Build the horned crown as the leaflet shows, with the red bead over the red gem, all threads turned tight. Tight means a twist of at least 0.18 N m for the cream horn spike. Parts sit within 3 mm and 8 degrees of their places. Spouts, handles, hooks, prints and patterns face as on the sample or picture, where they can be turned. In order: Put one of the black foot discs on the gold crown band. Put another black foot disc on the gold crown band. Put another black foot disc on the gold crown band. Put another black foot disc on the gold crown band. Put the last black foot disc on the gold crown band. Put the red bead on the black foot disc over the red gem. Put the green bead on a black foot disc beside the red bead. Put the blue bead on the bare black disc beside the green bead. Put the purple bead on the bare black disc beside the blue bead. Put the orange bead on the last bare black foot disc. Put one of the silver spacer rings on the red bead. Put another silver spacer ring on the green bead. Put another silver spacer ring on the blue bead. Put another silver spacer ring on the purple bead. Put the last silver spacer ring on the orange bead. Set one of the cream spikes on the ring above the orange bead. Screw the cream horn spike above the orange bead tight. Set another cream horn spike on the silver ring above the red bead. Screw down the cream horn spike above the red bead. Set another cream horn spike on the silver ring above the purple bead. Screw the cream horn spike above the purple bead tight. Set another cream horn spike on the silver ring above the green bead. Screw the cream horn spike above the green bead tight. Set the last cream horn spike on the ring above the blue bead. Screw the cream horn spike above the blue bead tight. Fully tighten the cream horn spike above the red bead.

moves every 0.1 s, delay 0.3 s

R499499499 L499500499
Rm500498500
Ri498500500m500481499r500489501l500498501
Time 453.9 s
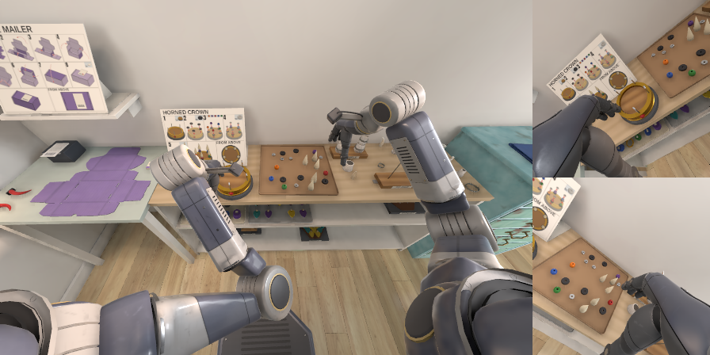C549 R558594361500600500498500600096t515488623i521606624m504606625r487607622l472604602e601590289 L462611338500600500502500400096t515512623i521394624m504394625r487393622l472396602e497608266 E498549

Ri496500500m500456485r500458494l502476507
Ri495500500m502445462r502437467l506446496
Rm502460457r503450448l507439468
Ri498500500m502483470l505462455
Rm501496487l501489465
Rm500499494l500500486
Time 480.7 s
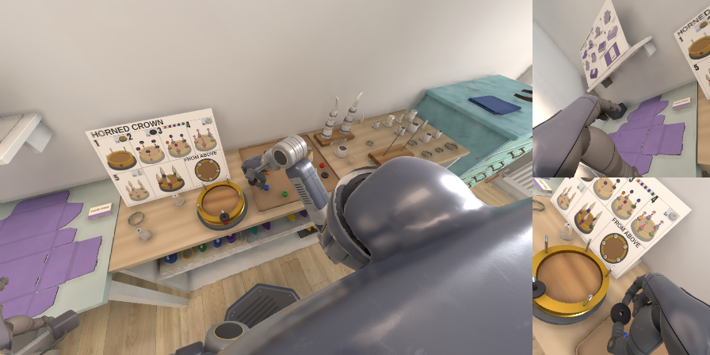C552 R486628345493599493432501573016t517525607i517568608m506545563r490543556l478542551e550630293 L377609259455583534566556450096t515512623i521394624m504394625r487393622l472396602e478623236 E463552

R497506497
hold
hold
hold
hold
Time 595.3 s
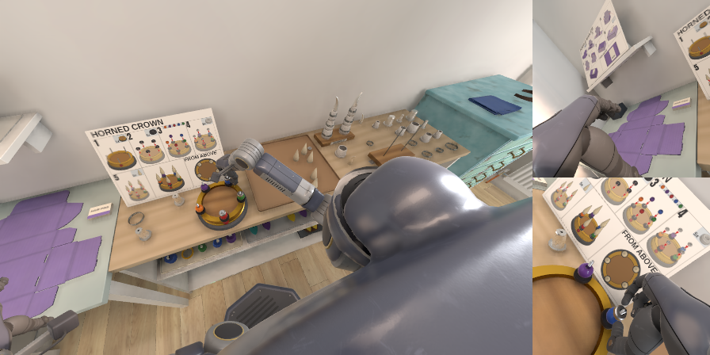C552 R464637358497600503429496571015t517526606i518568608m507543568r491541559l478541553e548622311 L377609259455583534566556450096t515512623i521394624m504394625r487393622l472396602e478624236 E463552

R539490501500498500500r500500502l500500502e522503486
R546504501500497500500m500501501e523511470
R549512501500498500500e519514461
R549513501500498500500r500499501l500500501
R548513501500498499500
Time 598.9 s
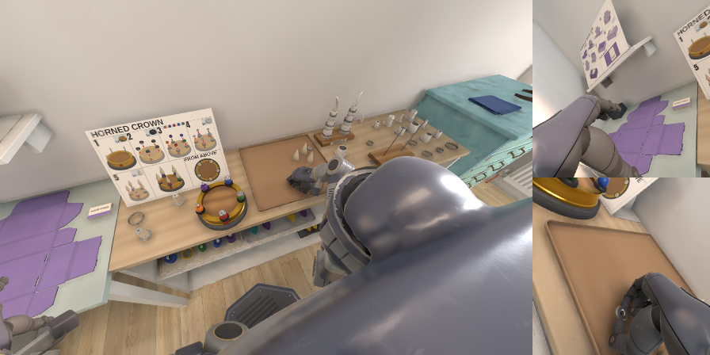C552 R533659360497600503422496562008t517530606i518562608m506544571r490540563l479539557e542634275 L377609259455583534566556450096t515512623i521394624m504394625r487393622l472396602e478624236 E463552

R492457498
R482457497500499500500m500500497r500501498l500501498
R467468496499498500500
R456481494499497500500
R450489493500497500500m500501499r500502499l500501499
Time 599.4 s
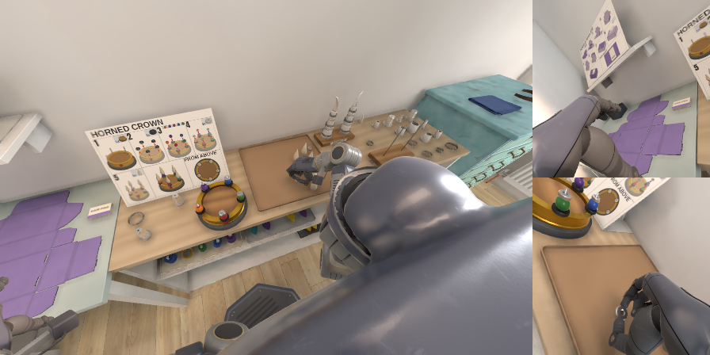C552 R531642360497600503422496562007t517530606i518562608m506544567r490540559l479539554e548633280 L377609259455583534565556450096t515512623i521394624m504394625r487393622l472396602e478624236 E463552

R449492493
R449494493500498501500
R449494493500497501500
R449494493501497500500
R449494493501497500500
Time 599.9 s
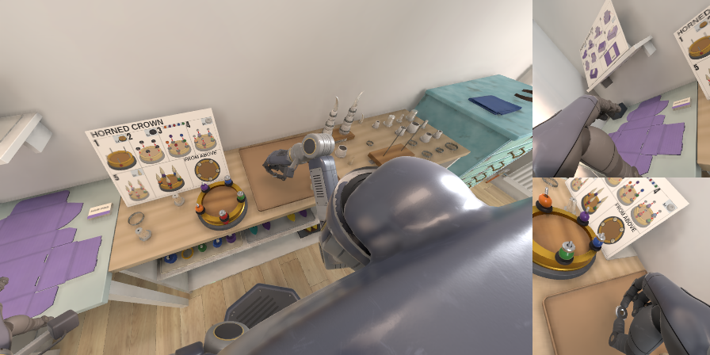C552 R506633357497600502419497559008t518531607i518562608m506545564r490542557l478541552e549631287 L377609259455583534566556450096t515512623i521394624m504394625r487393622l472396602e478624236 E463552

R449494493500497501500
R449494493500497501500e492489530
R449494493e489487531
R449494494501498501500
R449494494501497501500
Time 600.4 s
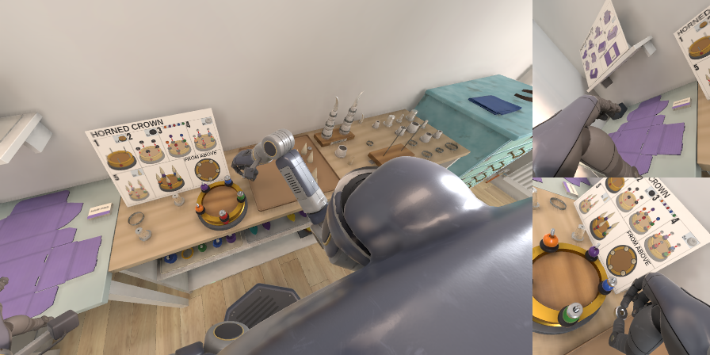C552 R478630355497600502416497554008t518531607i518562608m506545564r490542557l478541552e546628299 L377609259455583534566556450096t515512623i521394624m504394625r487393622l472396602e478624236 E463552

R451494493500497500500
R457497494500498500500
R465500495500498501500
R478505496
R490508498
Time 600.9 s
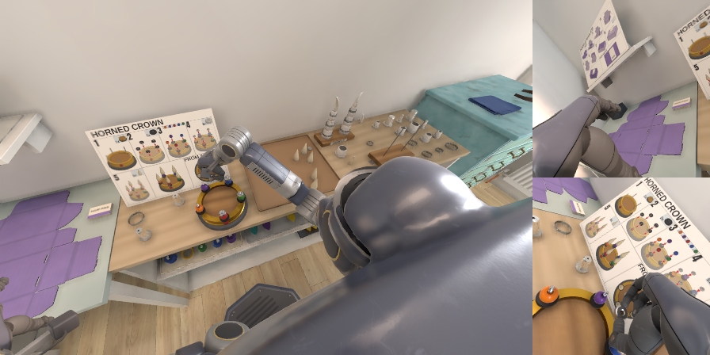C552 R450628352497600502413497550008t518531607i518562608m506545564r490542557l478541552e536621316 L377609259455583534566556450096t515512623i521394624m504394625r487393622l472396602e478623236 E463552

R497506499
hold
hold
R501500499
R501501499
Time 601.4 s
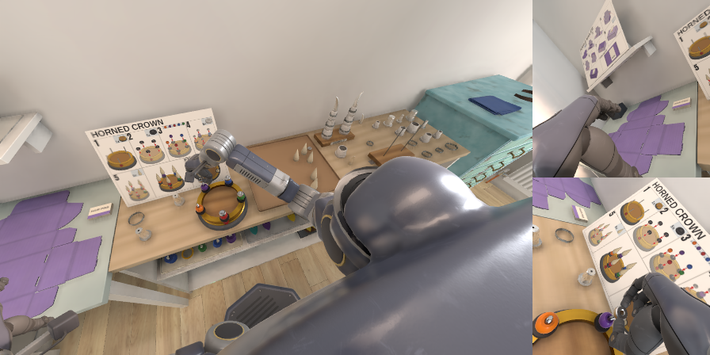C552 R441630351497600502413496548008t518531607i518562608m506545564r490542557l478541552e530619318 L377609259455583534566556450096t515512623i521394624m504394625r487393622l472396602e478623236 E463552

R501503499
R501504499
R501504499
R500504499
R500504499
R500504499
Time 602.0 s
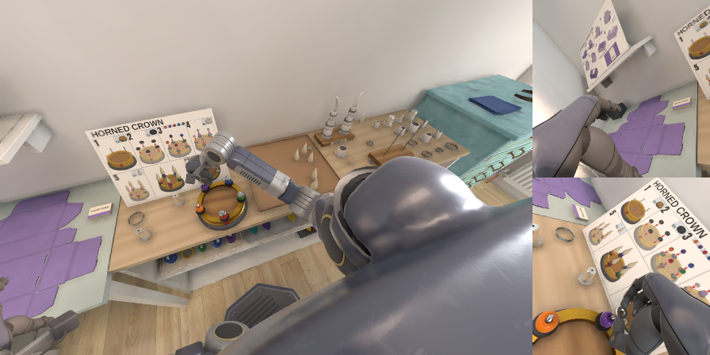C552 R441632351496600502413496548008t518531607i518562608m506545564r490542557l478541552e531619317 L377609259455583534566556450096t515512623i521394624m504394625r487393622l472396602e478623236 E463552

R501504499
hold
hold
hold
R500503499
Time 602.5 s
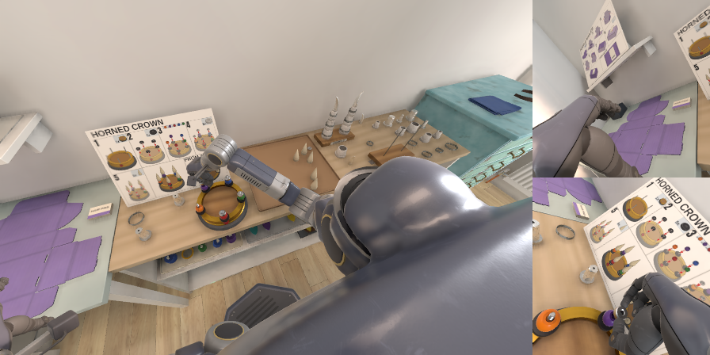C552 R441634351496600502413496548008t518531607i518562608m506545564r490542557l478541552e531620316 L377609259455583534566556450096t515512623i521394624m504394625r487393622l472396602e478623236 E463552

R500507499i501496499
R500507499t500501500i500499500
R501505499t500499500i500501500
R501503499t500497500i500502499
Rt500496500i500503499
Rt500496501i500503500
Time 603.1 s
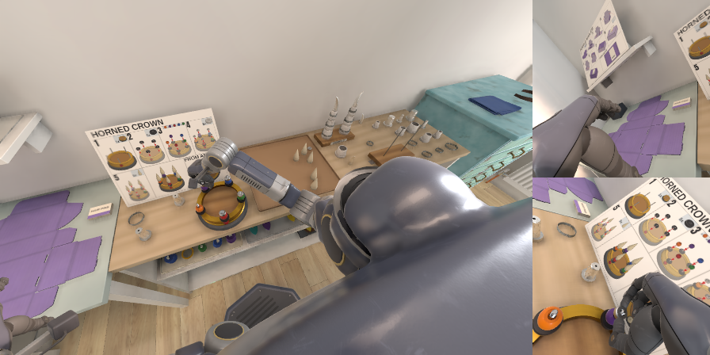C552 R441637351496600502413496548008t518531607i518562609m506545564r490542557l478541552e532621315 L377609259455583534566556450096t515512623i521394624m504394625r487393622l472396602e478623236 E463552

Rt499498500i499503500m500499502r500500502l500500502
R500498499m500499505l500500503
R500492499t500501499m500499507r500498506l500499503
R502484500m500500506l501498504e500493510
R511477506500502500500m500500504r499500503
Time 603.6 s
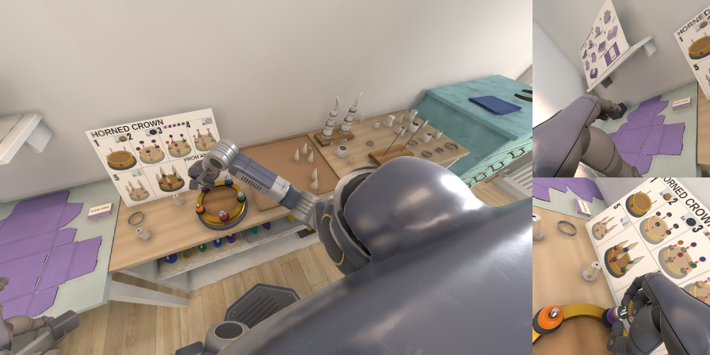C552 R441638351496600502413496548015t517526607i518567608m506544565r490542558l478541552e532622314 L377609259455583534566556450096t515512623i521394624m504394625r487393622l472396602e478623236 E463552

R523475513500504500500t500498500i500502500m500500503r500500502l501499504
R534485521500506500500r500500502l500500502
R543499526500508500500
R547505528500508500500r500500501l500500501
R547506528500508500500r500500501
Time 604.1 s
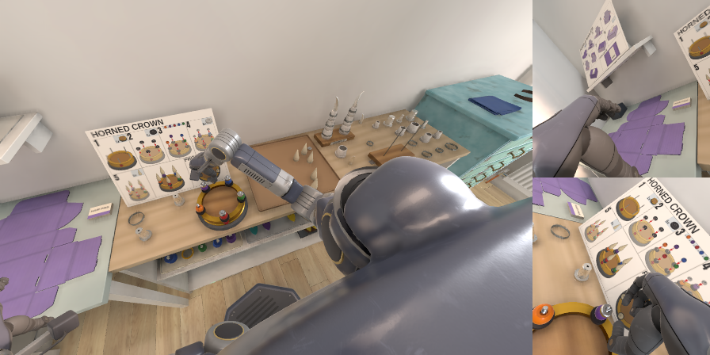C552 R446629354496600502414496551015t517526606i517568608m506543573r490541564l479539558e534619318 L377609259455583534566556450096t515512623i521394624m504394625r487393622l472396602e478623236 E463552

R546506528500508500500e519504490
R546506528500509499500e518502492
R546505529501509499500e515502493
R546505528501508500500e513501494
R546506528500508500500
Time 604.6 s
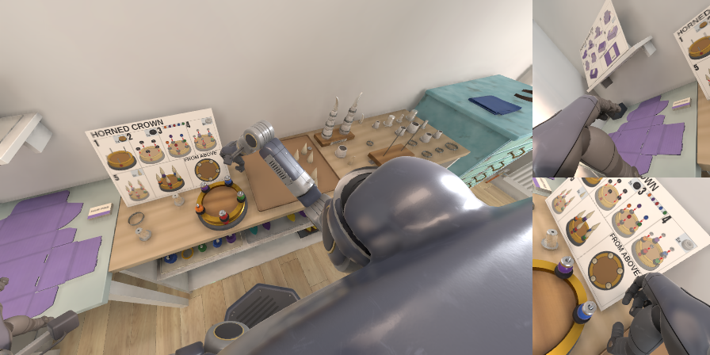C552 R471631369496600502423496563017t517525606i517569608m506543574r490540566l479539560e544623311 L377609259455583534566556450096t515512623i521394624m504394625r487393622l472396602e478624236 E463552

R547506528500509499500
R546505528500509499500
R546505528500508500500
R546505528501508500500
R546505528501508500500e513493505
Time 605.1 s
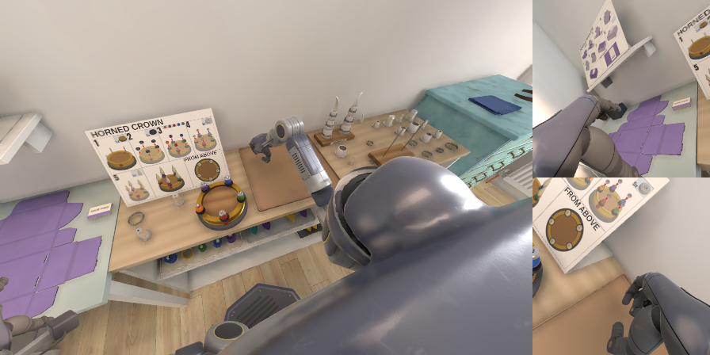C552 R497634385497600503434496575017t517525606i517569608m506543574r490540566l479539560e551623308 L377609259455583534566556450096t515512623i521394624m504394625r487393622l472396602e478624236 E463552

R546505528500509500500e513490508
R546505528500509500500e511490509
R546505528501508499500e510489510
R546505527501508499500e510487511
R546505527501509500500e509486513
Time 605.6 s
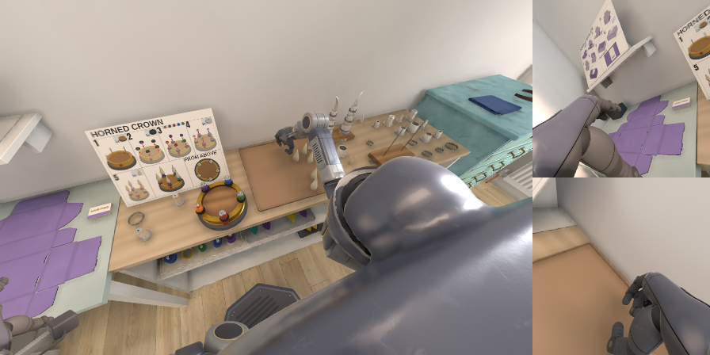C552 R523638400497600503447496585017t517525606i517569608m506543574r490540566l479539560e557620310 L377609259455583534566556450096t515512623i521394624m504394625r487393622l472396602e478624236 E463552

R545507527500509500500e508485514
R539514524500507500500e506486513
R530521519501506499500
R517522510
R506517503
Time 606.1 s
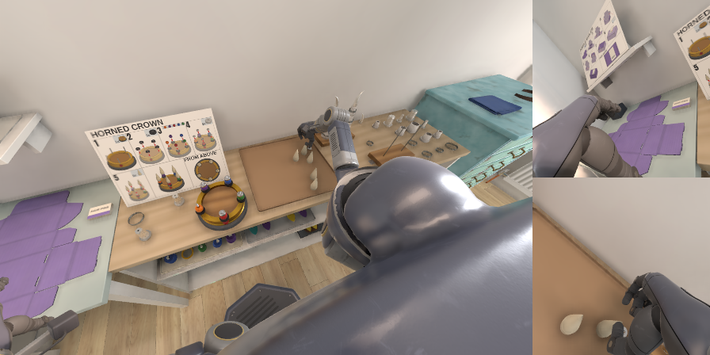C552 R549642415498600503461496592017t517525606i517569608m506543574r490540566l479539560e563612317 L377609259455583534566556450096t515512623i521394624m504394625r487393622l472396602e478624236 E463552

R500508499
R499502498
hold
hold
hold
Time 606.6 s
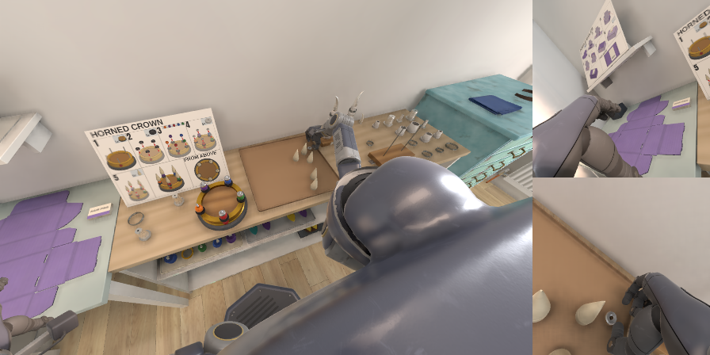C552 R558651421499600504466496594017t517525606i517569608m506543574r490540566l479539560e563610319 L377609259455583534566556450096t515512623i521394624m504394625r487393622l472396602e478624235 E463552

hold
R499498499
hold
R499498499
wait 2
R500504499
R501509499
R500513499
R500514499t500504500i500495500
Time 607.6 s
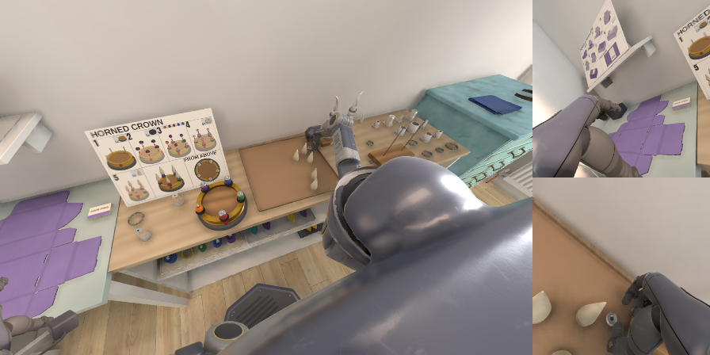C552 R557651421499600504466496594017t517525606i517569608m506543574r490540566l479539560e563610319 L377609259455583534566556450096t515512623i521394624m504394625r487393622l472396602e478624236 E463552

R500512498t500505500
R500508498i501494500
R500503499i501494500
R500500499i501494500
Rt500498500i500499499
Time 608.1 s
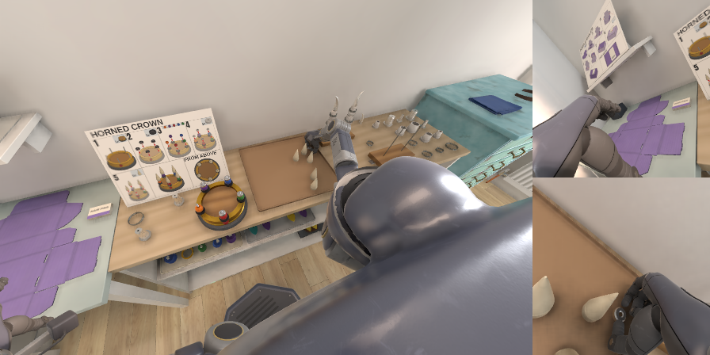C552 R558659421499600504466496594011t517528606i517565608m506543574r490540566l479539560e561611319 L377609259455583534566556450096t515512623i521394624m504394625r487393622l472396602e478624236 E463552

Rt500501499i500498498m500500498r500500499l500501498
Rt500503498m500500497r500500497l501500497
Rt501505498i501496498m500500497l501500497
R500498498i501496499m500500497r500500497l501500497
R500493498m500500497r500500497
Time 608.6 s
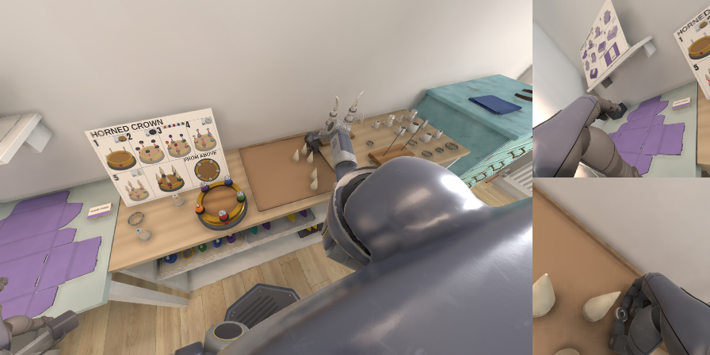C552 R558659421499600504466496594009t517528606i518562608m506543573r490541565l479539559e561611319 L377609259455583534566556450096t515512623i521394624m504394625r487393622l472396602e478624236 E463552

R500485499t500502499m500500497r500500497l500500498
R500471499i501495498m500500497r500500497l500500498
R498459498
R490454491500499500500m500500497r500501498l500501498
R481457483500498500500e505500496
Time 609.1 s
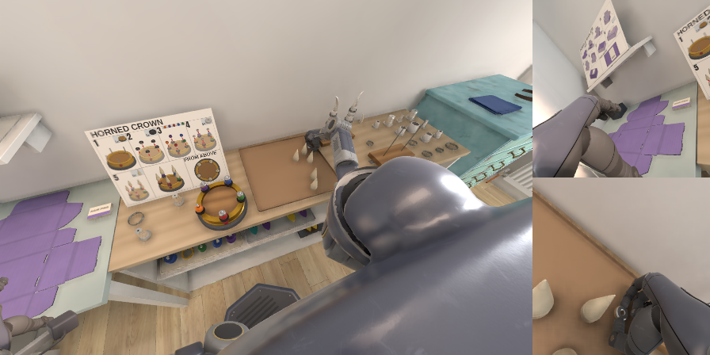C552 R558655421499600504466496594007t518531606i518562608m506543568r490540561l479539555e562611319 L377609259455583534566556450096t515512623i521394624m504394625r487393622l472396602e478624236 E463552

R470471474500496500500e502508489
R462486467499494500500m500501499r499501499l500501499
R458494464499493501500
R457496464500493501500
R457496463500493500500
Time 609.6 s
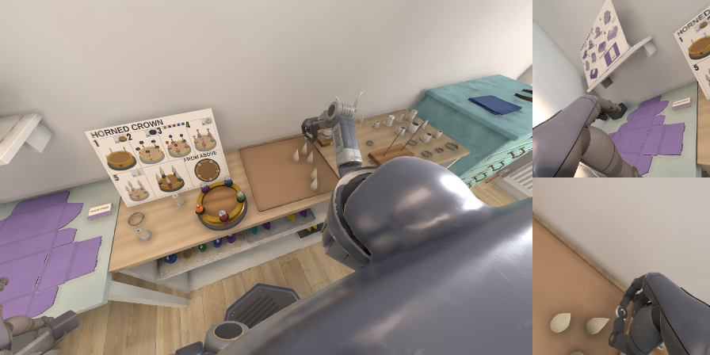C552 R547636413499600504462496593007t518531606i519562608m506544565r491541558l479540552e564612316 L377609259455583534565556450096t515512623i521394624m504394625r487393622l472396602e478623236 E463552

R457496463499494500500
R457496464499494500500
R457496464500493500500e491510488
R458496464500493501500e492509489
R458496464499494501500e490508491
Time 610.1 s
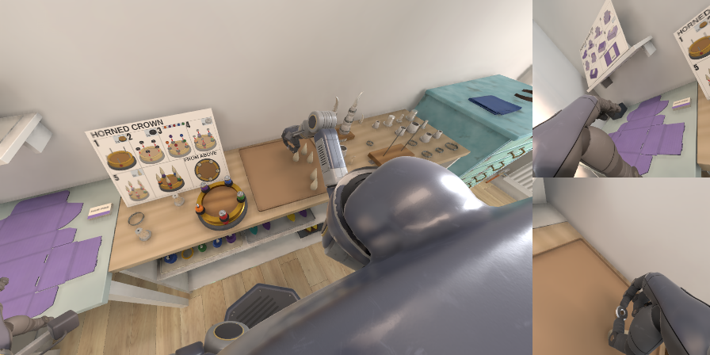C552 R524633394498600504452496587008t518531606i519562608m506544564r490542558l478541552e557621307 L377609259455583534566556450096t515512623i521394624m504394625r487393622l472396602e478623236 E463552

R457496464499494500500
R458495464500494500500
R458496464500493500500
R458496464500493500500
R458496464499494500500
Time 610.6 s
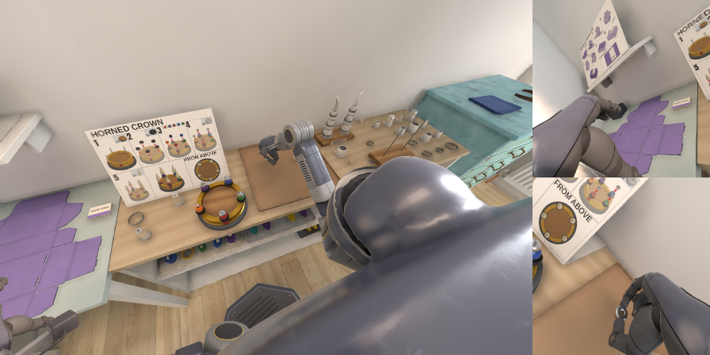C552 R500631375498600503441496581008t518531606i519562608m506544564r490542558l478541552e551626301 L377609259455583534566556450096t515512623i521394624m504394625r487393622l472396602e478624236 E463552

R458496464499494500500e491499505
R458496464500493500500e491498508
R458495465500494501500e488498510
R458496464500494501500e485497512
R458496464500493500500
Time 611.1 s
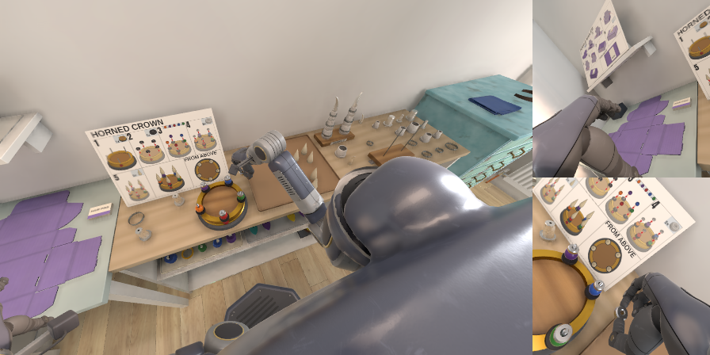C552 R476630356498600503432496573008t518531606i519562608m506544564r490542558l478541552e545628301 L377609259455583534566556450096t515512623i521394624m504394625r487393622l472396602e478624236 E463552

R459496465500494500500
R459496465500494500500
R464498469500494501500
R471502474500495501500
R481506483500497500500
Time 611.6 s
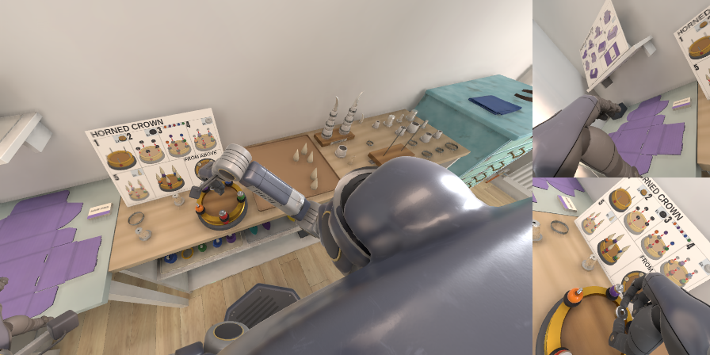C552 R453627338497600503424496565008t518531606i519562608m506544564r490542558l478541552e536625308 L377609259455583534566556450096t515512623i521394624m504394625r487393622l472396602e478624236 E463552

R490509491
R497506496
R500502498
hold
hold
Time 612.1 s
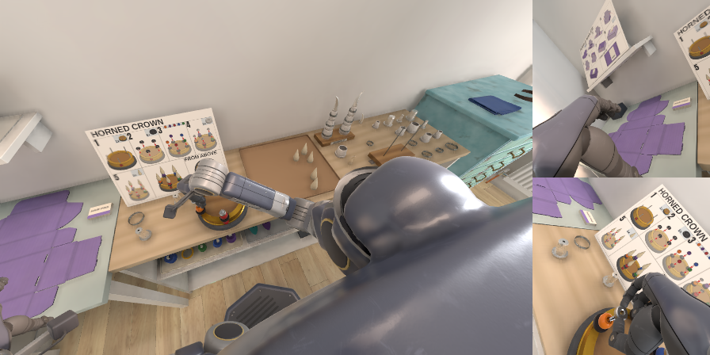C552 R441630328497600503420496560008t518531606i519562608m506544564r490542558l478541552e528624311 L377609259455583534566556450096t515512623i521394624m504394625r487393622l472396602e478624236 E463552

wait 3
R501500500
hold
hold
R501499499
hold
R501500499
R501503499
R501504499
R501504499e504500499
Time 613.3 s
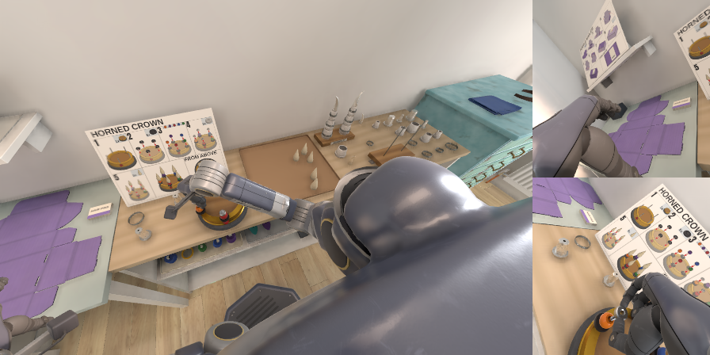C552 R441630328497600503420496560008t518531606i519562608m506544564r490542558l478541552e528624310 L377609259455583534566556450096t515512623i521394624m504394625r487393622l472396602e478624236 E463552

R501504500e504500500
R501504500
R500504499
R500504499
R501503499
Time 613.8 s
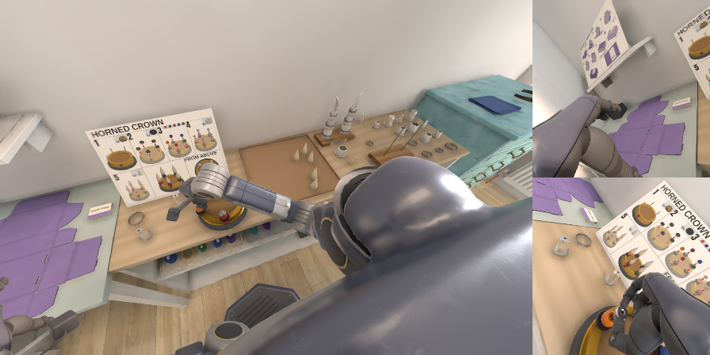C552 R441633328497600502420496560008t518531606i519562608m506544564r490542558l478541552e530625309 L377609259455583534566556450096t515512623i521394624m504394625r487393622l472396602e478623236 E463552

hold
hold
hold
R500503499
R500507499t500501500i500496498
R501508499i500498499
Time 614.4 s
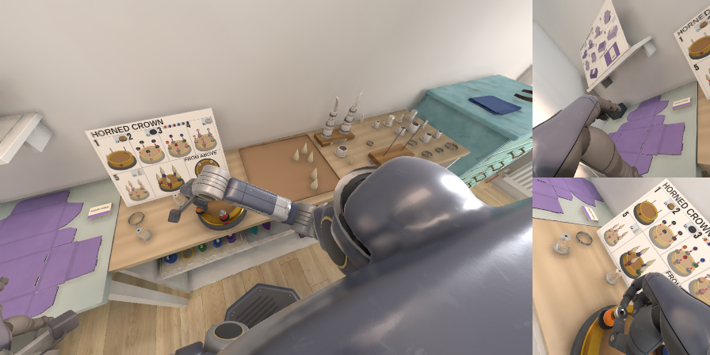C552 R441635328497600503420496560008t518531606i519562608m506544564r490542558l478541552e531626308 L377609259455583534566556450096t515512623i521394624m504394625r487393622l472396602e478624236 E463552

R501506499t500499500i500501500
Rt500498499i500502500
R500500500t500496501i500503500
Rt500496500i500503500
Ri500504500m500500501r500500501l500500501
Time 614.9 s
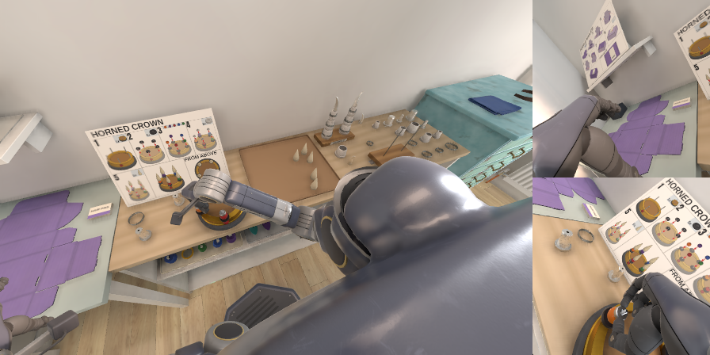C552 R441638328497600502420496560009t518530607i518563609m506544564r490542558l478541552e532627306 L377609259455583534566556450096t515512623i521394624m504394625r487393622l472396602e478624236 E463552

Rt499500499m500499505r500500503l501498503
R500494499i499501499m500499507r500499504l500498505e501495501 L501495499e500495500
R500486499m500499507l500500504e501486500 L501487499e500487500
R501479499m500500505r500500502l500500503e500480501 L500479499e498481499
R501475499r500500502e500478502 L500475499e496481498
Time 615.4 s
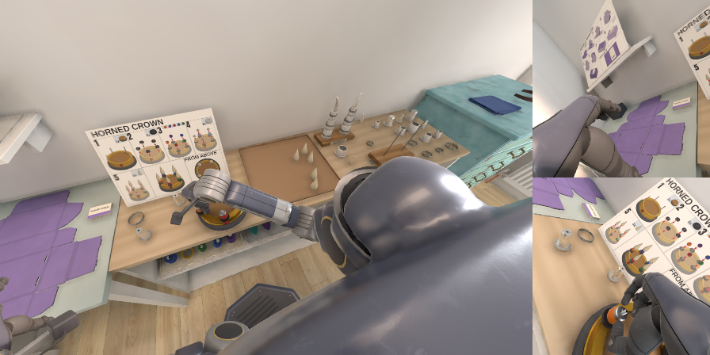C552 R441638328497600502420496560015t517526606i518568608m506544567r490542560l479540554e532627306 L377609259455583534566556450096t515512623i521394624m504394625r487393622l472396602e478624236 E463552

R501475499r500500502l500500502e499478503 L500474499e495482498
R500478499m500500501r500500502e499479501 L501477499e498481499
R500483499r500500502l501500501e501481498 L501484499e504477502
Re503488496 L501492499e507481503
R501498499l501499501
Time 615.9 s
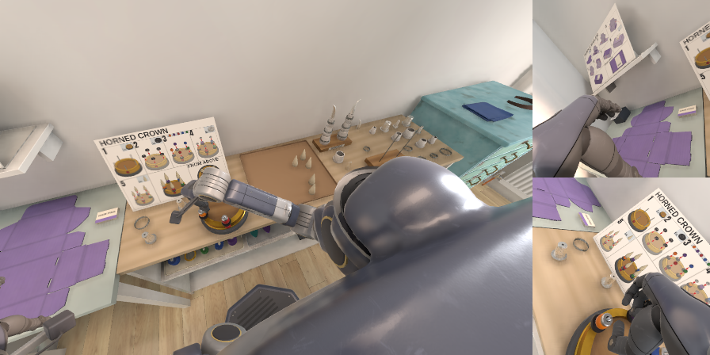C552 R441636328497600503420496560014t517527606i517568608m506543574r490541564l478540558e531627307 L377607259455583534566556450096t515512623i521394624m504394625r487393622l472396602e477626235 E463552

Rr500499501
hold
L500499499
hold
Rt501498503i500502504m500500502
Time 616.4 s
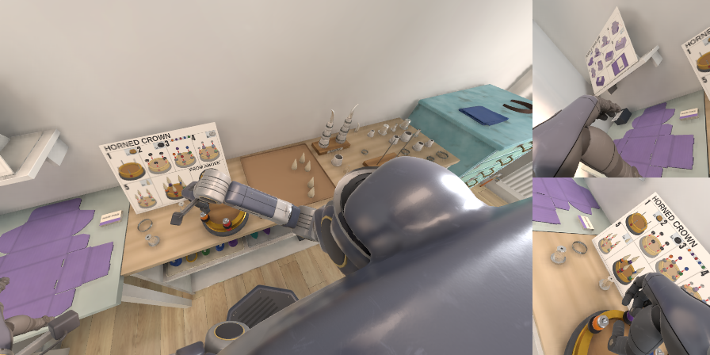C552 R441638328497600502420496560014t517527606i517568608m506543574r490540566l479539560e532627306 L377609259455583534566556450096t515512623i521394624m504394625r487393622l472396602e479623236 E463552

Rt501490512i500512514m499503518
Rt502477518i502526517m499520539
Rt498467513i504529511m500552545
Rt497472505i505521503m501554531
Ri505511499m501540510
Ri503505499m501519501
